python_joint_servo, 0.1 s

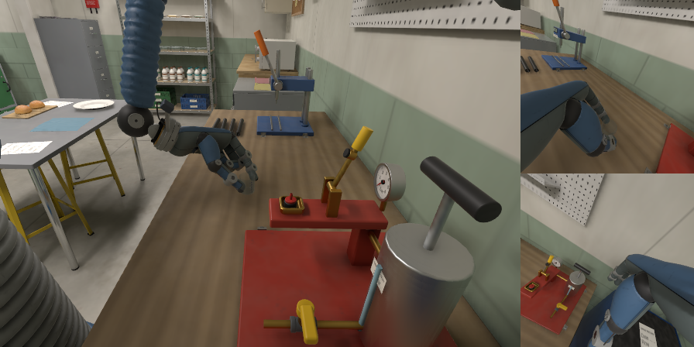R joints 149 8 1 99 -16 -13 9, 771 -311 467, 0 0 -100, 100 0 0, 154, tips 26 -17 196, 37 167 199, 7 168 200, -22 168 194. L joints 94 9 18 104 17 72 44, 722 226 62, 65 -37 -67, -50 -87 0, 21, tips 26 -42 198, 28 -107 200, 11 -71 102, -19 -67 91. Torso joints 492. Camera 756 -431 437, 1 88 -48, 100 0 2
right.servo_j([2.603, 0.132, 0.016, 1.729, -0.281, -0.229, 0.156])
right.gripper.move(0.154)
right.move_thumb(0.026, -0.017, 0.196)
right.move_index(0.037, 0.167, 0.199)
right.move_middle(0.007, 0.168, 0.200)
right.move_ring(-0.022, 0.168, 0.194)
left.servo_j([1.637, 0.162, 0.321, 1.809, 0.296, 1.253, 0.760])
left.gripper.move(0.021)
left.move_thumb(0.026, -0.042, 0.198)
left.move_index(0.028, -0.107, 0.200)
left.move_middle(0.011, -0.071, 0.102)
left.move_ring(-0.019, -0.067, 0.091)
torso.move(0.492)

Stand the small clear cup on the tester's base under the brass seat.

left.servo_j([1.665, 0.140, 0.346, 1.816, 0.340, 1.249, 0.734])
left.gripper.move(0.006)
left.move_thumb(0.028, -0.051, 0.196)
left.move_index(0.028, -0.099, 0.199)
